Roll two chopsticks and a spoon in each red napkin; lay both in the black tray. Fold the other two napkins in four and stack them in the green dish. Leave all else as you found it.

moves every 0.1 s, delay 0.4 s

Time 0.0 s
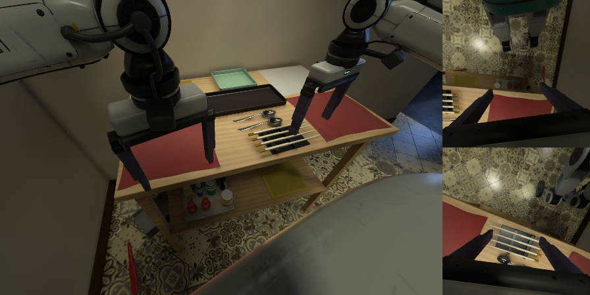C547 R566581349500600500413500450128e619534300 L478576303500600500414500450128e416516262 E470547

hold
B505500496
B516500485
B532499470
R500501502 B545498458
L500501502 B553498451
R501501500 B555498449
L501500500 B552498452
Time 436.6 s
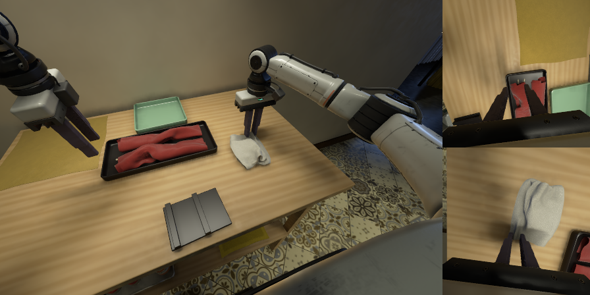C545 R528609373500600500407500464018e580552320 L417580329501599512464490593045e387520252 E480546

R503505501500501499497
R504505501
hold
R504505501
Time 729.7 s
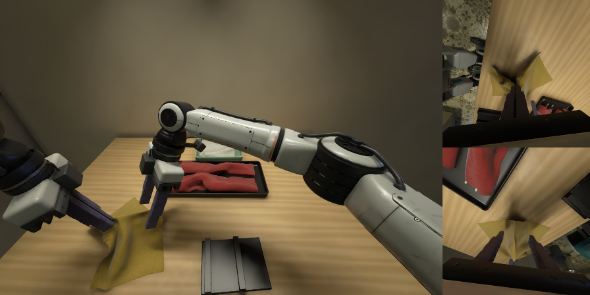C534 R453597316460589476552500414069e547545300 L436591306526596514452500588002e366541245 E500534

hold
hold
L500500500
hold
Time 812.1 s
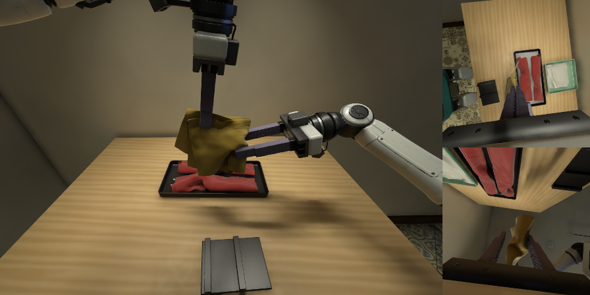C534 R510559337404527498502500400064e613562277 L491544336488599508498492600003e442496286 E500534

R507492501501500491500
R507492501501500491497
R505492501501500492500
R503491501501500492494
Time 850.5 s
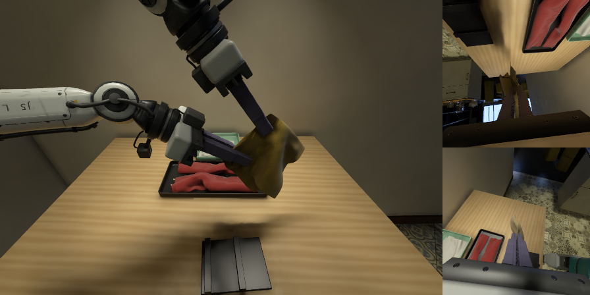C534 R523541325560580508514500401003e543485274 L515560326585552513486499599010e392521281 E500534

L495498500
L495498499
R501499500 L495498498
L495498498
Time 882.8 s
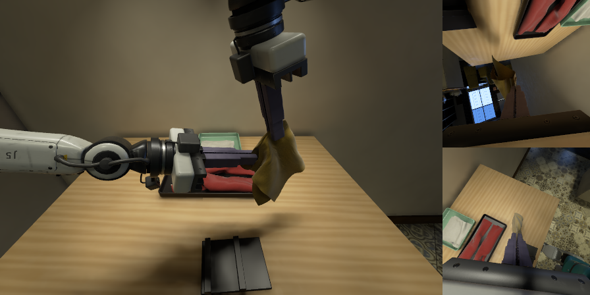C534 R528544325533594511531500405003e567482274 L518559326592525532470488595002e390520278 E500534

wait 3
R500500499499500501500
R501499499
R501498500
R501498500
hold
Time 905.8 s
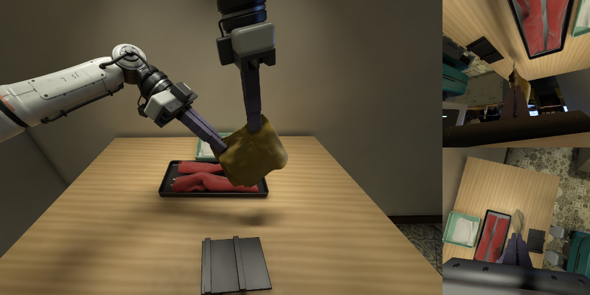C534 R518543330519598505510503401003e560485277 L502557333573564476526506596003e406531292 E500534

R496502506500501510500 L492494503503495511500
R495502506500501510500e512503501 L491495504503496511500
R495503506499501509500 L491495504503496511500
R495503506500501509500 L491494504503495511500
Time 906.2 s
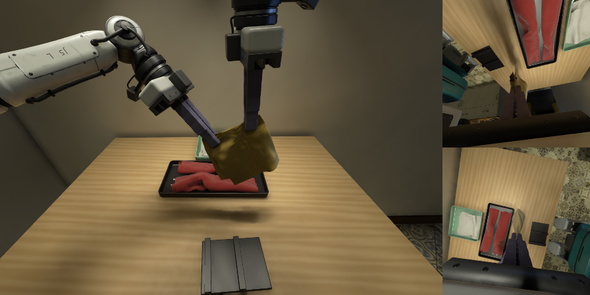C534 R515544332503600505508504400003e568487279 L497555335561578485518505598003e407521290 E500534

R495503506500501510500 L492494504504495511500
R494502505500501510500 L492494504504495511500
R494502506500501509500 L492495503503495512500
R494503506500501509500 L492495503503496511500
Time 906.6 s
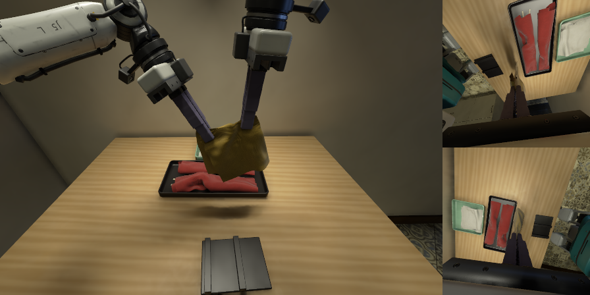C534 R513545335489599504506505400003e573489280 L493552336548587493510503599003e410513289 E500534

R494503506499501510500 L492495503503496511500
R494502506499501509500 L493494503503495511500
R495502505500500507500 L495495502502496509500
R497501504500500505500e505501500 L496497502502498506500
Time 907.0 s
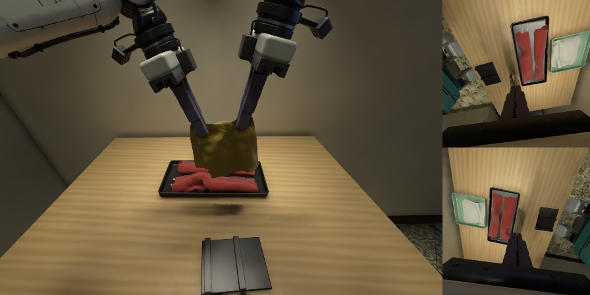C534 R511546337477597504504505400003e578492281 L490550338535594500504499600003e414508288 E500534

Re502499499 L498499501
hold
hold
hold
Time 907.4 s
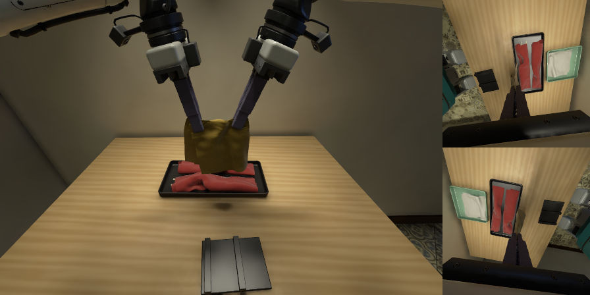C534 R509547339465593503503504400003e582496282 L487548339520598505498495600003e420502287 E500534

hold
R499500500
hold
hold
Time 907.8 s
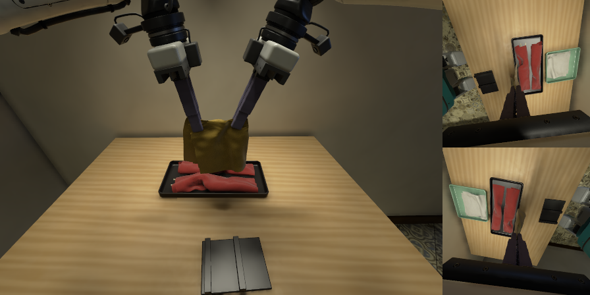C534 R509547340464593503502505400003e583496282 L487548339520598505498495600003e420502287 E500534

L500500500500499500500
hold
hold
hold
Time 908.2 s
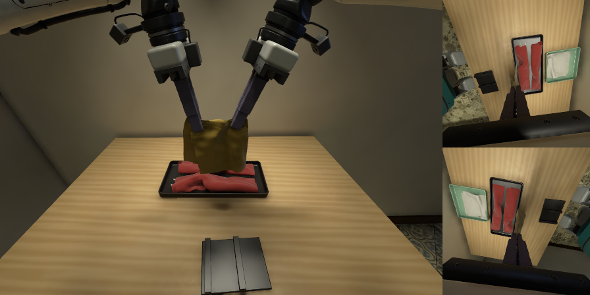C534 R508547340464593503503505400003e582496282 L487548339520598505498495600003e420502287 E500534

hold
L499500500500500501500
R501500500500500499500 L499500500500500502500
R501500500501501498500 L500500500500500503500
R501500500501501497500 L500500500500500504500
R501500500500500497500 L499501500500500505500
R501500500500500497500 L499501501500500505500
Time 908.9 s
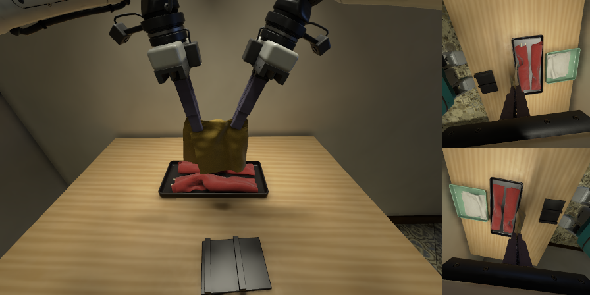C534 R508547340464593503503505400003e582496282 L486548339519598506498495600003e420502287 E500534

R501500500500500497500 L499501500499500505500
R501500500500501497500 L499500500500500505500
R501500500 L499500500500500504500
R501500500500500498500 L499500500500500503500
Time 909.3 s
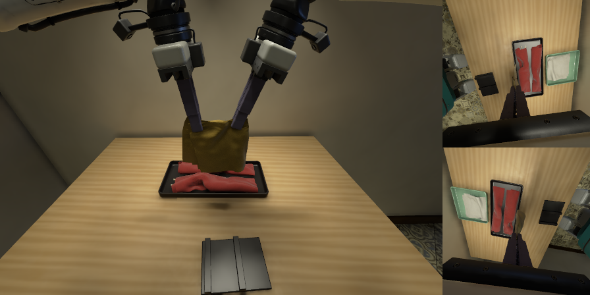C534 R509547340468595504502505400003e581495282 L486548339514599505498495600003e423501287 E500534

hold
hold
hold
hold
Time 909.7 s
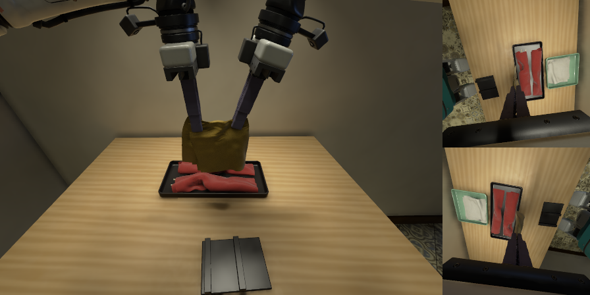C534 R509547340471596504502505400003e579494282 L486548339507600505498495600003e427500288 E500534

hold
hold
hold
hold
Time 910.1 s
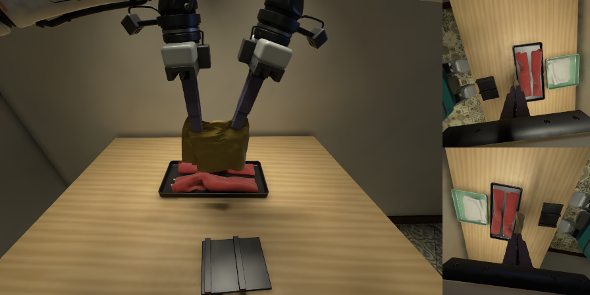C534 R509547340472596504502505400003e578494282 L486548339506600505499495600003e428500288 E500534

hold
R501500500500500501500 L499500500500500498500
R501500500500500503500 L499500500500500496500
R501500500500500504500 L500499500500499495500
R501501500500500504500 L500499500500500495500
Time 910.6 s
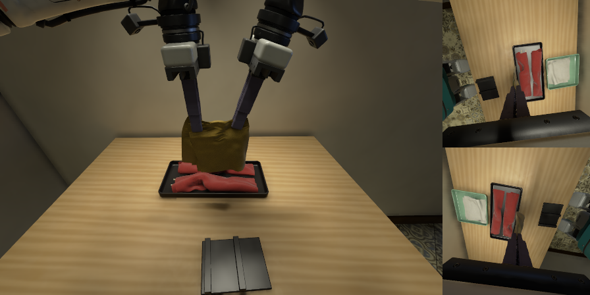C534 R509547340472596504502505400003e578494282 L486548339506600505499495600003e428500288 E500534

R500501500500500504500 L500499500500500494500
R500501500500500504500 L499500500500500494500
R500501500500500504500 L500500500500500495500
R501500500500500503500 L500499500500500496500
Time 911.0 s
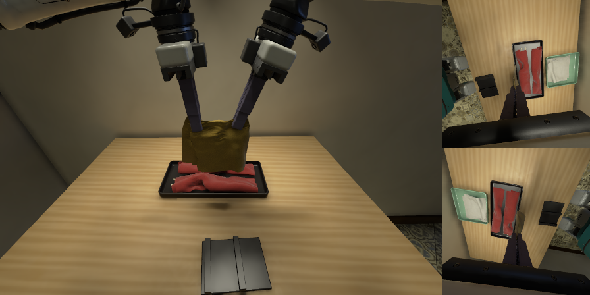C534 R509547340468595504502505400003e581495282 L486548339512599505498495600003e425500287 E500534

R501500500500500502500
L499500500500500499500
L500500500
hold
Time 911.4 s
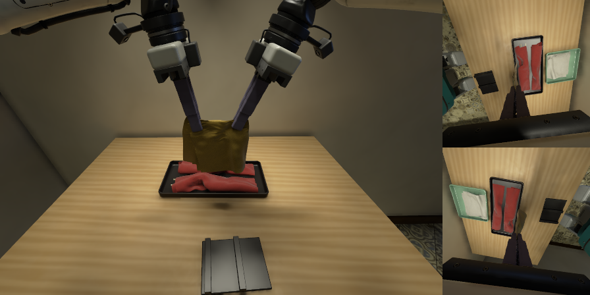C534 R509547340462592504502505400003e585496282 L486548339520598505498495600003e420502287 E500534

hold
hold
L499499500500500500509
hold
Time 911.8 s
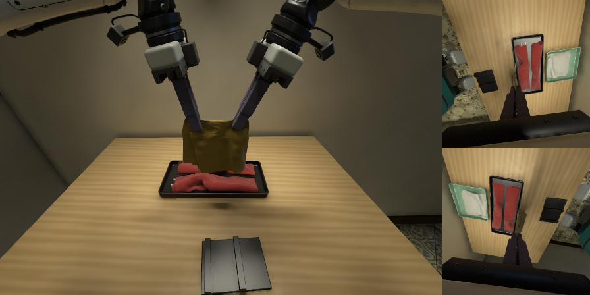C534 R509547340461592504502505400003e586497282 L486548339521598505498495600003e418503287 E500534

hold
hold
hold
hold
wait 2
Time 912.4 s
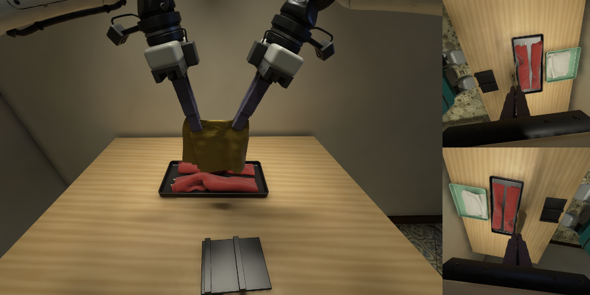C534 R509547340461592504502505400003e586497282 L486548339522598505498495600003e418503287 E500534

hold
L499501500
L498501500
L498501500
L498500500
L497500500
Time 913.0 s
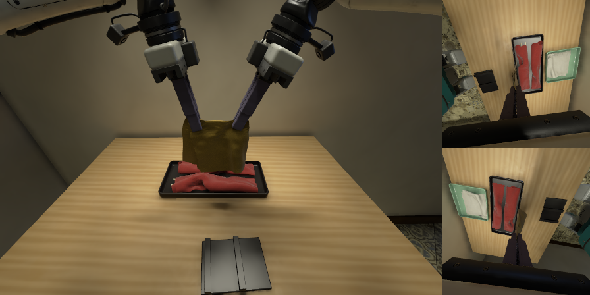C534 R509547340461592504502505400003e586497282 L486548339522598505498495600003e418503287 E500534

L497500500
L497500500
L497500500
L497500500
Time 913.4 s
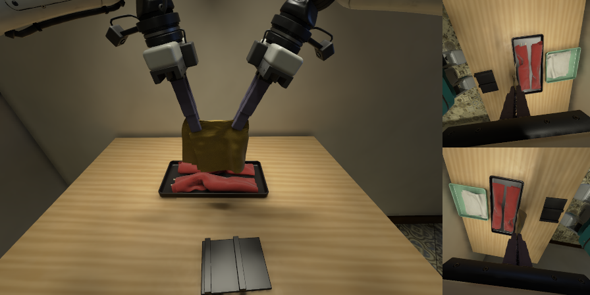C534 R509547340461592504502505400003e586497282 L486548339522597505498495600003e418503287 E500534

L497500500
L497500500
hold
hold
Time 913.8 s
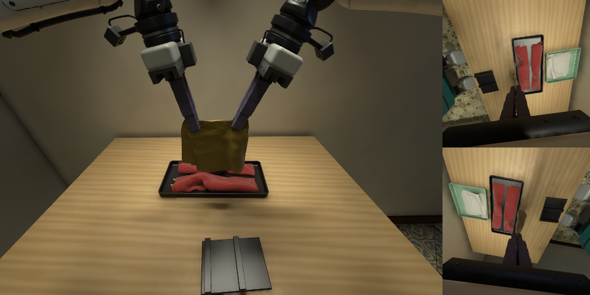C534 R509547340461592504502505400003e586497282 L485548339522597505498495600003e417503287 E500534

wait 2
L499500501500500501490
L500500501
L501500500
L501500500
L501500500
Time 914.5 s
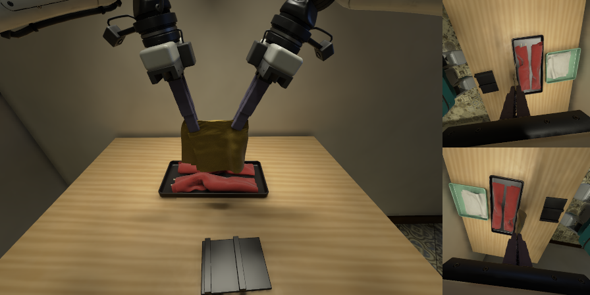C534 R509547340460592504502505400003e586497282 L485548339522597505498495600003e417503287 E500534

L502500500
hold
hold
hold
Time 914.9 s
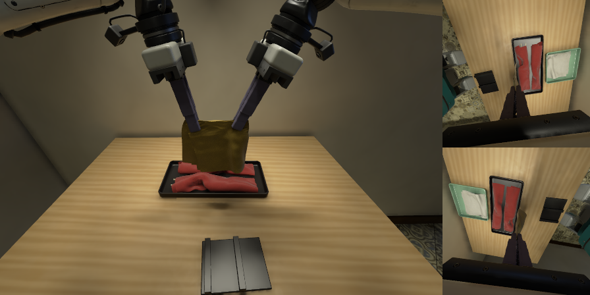C534 R509548340461592504502505400003e586497282 L485548339521598505498495600003e418503287 E500534

R500500503 L500500503501500499500
R500500506501500500500 L501500506502500499500
R500501511503500499500 L502501511503500498500
R500501516504500499500e493499502 L503501516504500498500
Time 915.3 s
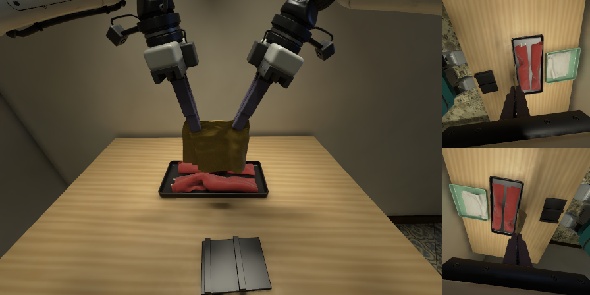C534 R509547340461592504502505400003e586497282 L486548339521598505498495600003e418503287 E500534

R500502518505500499500e492499502 L503501518504500497500
R501501519505500499500 L504501519505501497500
R501501519505500499500 L504500519505501497500
R501501519505500499500 L504500519505500497500
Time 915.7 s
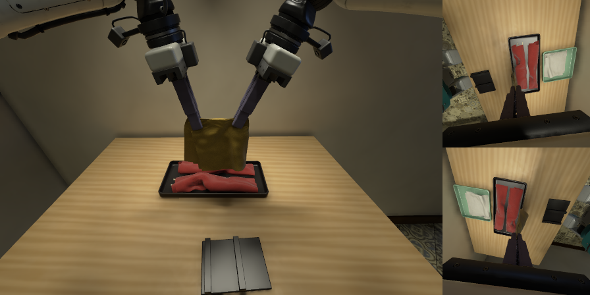C534 R509548344462592507502509400003e584497283 L486548344523597509498491600003e418504287 E500534

R501502520505500499500 L503501519505500496500
R501502520505500499500 L503501519505501496500
R501503519505501499500 L503502519505501497500
R501503519505501499500e494501503 L503503519505500498500
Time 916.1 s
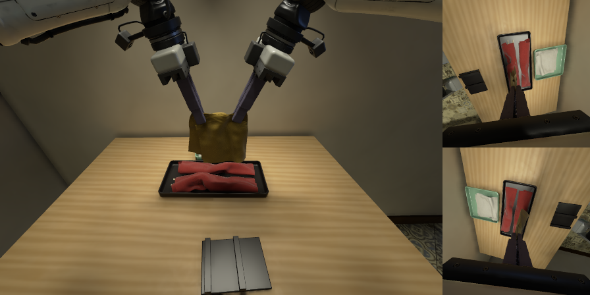C534 R510548352463592514502516401003e581498285 L488548352528595515498485599003e420505289 E500534

R502504518505500500500e494501504 L503504518505500499500
R501506518504500500500 L501505518505500499500
R501507518504501500500 L501506519505500499500
R501506518505500499500 L501506519504500500500
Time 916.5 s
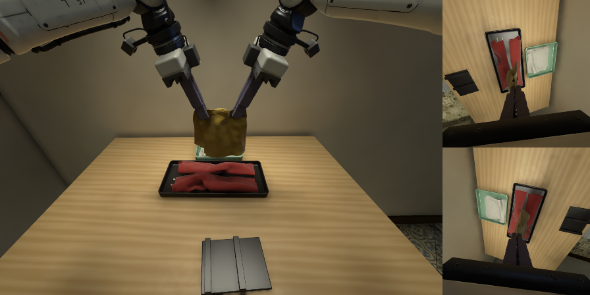C534 R510549361465591521502523403003e578500287 L489549360532592522498478597003e421508290 E500534

R501506519505500499500 L501507518504500500500
R501507518504500500500 L502506518505500499500
R501506518505500500500 L501506518505500499500
R502506518505501500500 L501506518505500500500
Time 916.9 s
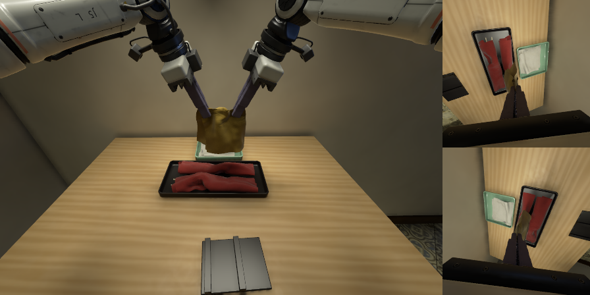C534 R511552369465590526502529404003e575502289 L490552368533590527498472596003e423510292 E500534

R501506518504501500500 L501507518504500500500
R501506519504500500500 L501507518504500499500
R500508517505500499500e493505504 L501508518504500499500
R501509515505500499500e496504503 L500509516505500500500
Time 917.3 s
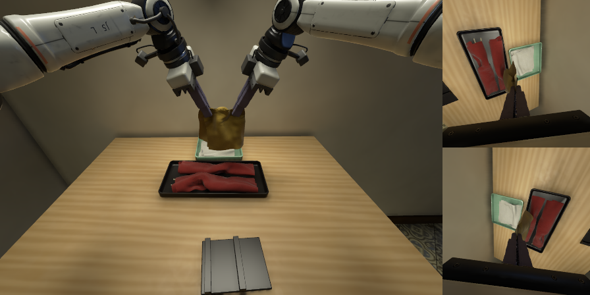C534 R511555376465588532502535406003e573506291 L490555376534588533498465594003e425513294 E500534

R501511513504500500500e498506504 L501511513504500500500
R500514512e498509503 L500514511503500500500
R500516511502501500500 L500516511503500500500
R500517510503501500500 L500516510
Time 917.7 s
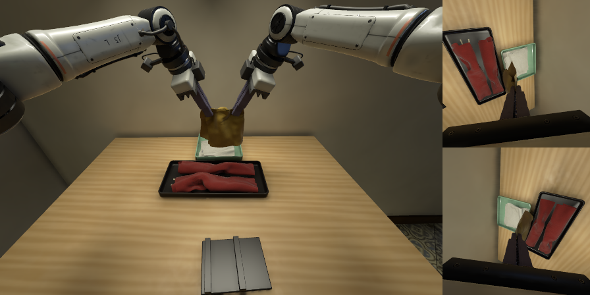C534 R511558384466586538503541409003e570509293 L491558384534586539498460591003e428516295 E500534

R500516509503500500500 L500516509502500500500
R501515508502500500500 L500514508503500500500
R500511506 L500511506
R500507504501500500500 L499506504
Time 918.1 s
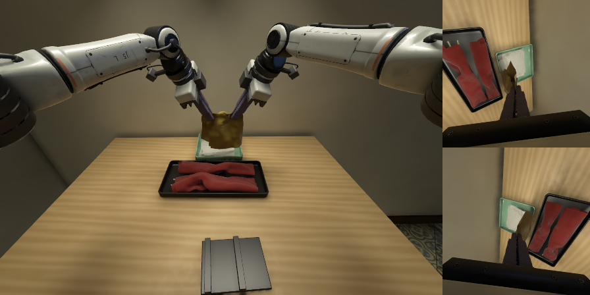C534 R511564388466585540502543410003e569512295 L491564388534584542498456590003e428519296 E500534

L500503502
hold
hold
hold
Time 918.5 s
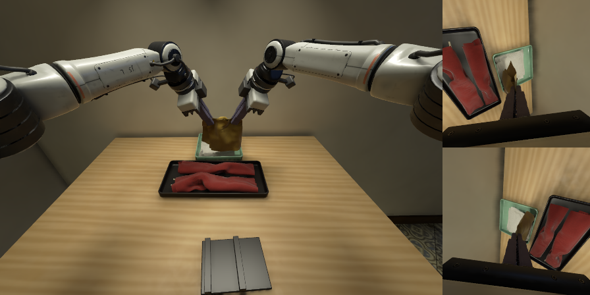C534 R511570391466584542502546411003e569516296 L491570391534583544498454589003e429522298 E500534

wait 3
R499501501 L499501500
R498502501 L498502500
R497505501501500500500 L497505500501500501500
R497507501 L496506501
R498508502 L495507501501499502500
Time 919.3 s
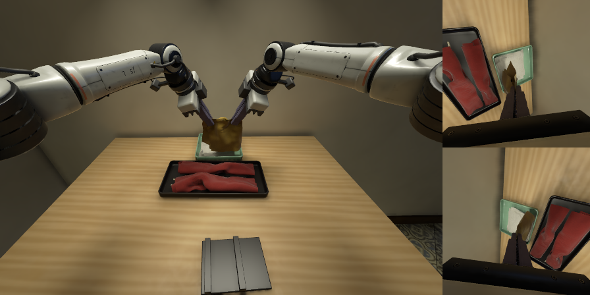C534 R511570392466584543502546411003e569516296 L491570391534583544498454589003e429523298 E500534

R499508502501500500500 L495507501
R499508502502500500500 L497507502501500501500
R500507503 L498508503502500500500
R500507504502500501500 L499508503
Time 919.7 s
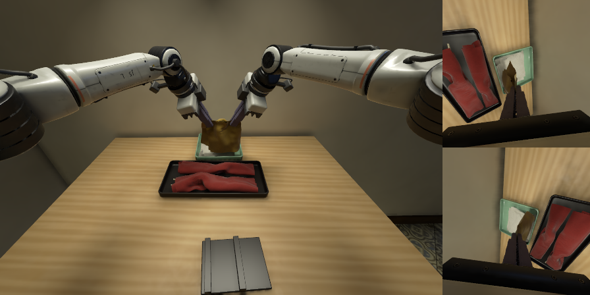C534 R510572392466583543502547412003e569517297 L489572392533583545498453588003e427523298 E500534

R499506505503500501500 L499507504502500500500
R500505505504500500500e501498500 L500507505503500500500
R500505506504500500500 L500507505504500500500
R499505506503500500500 L500506506504500500500
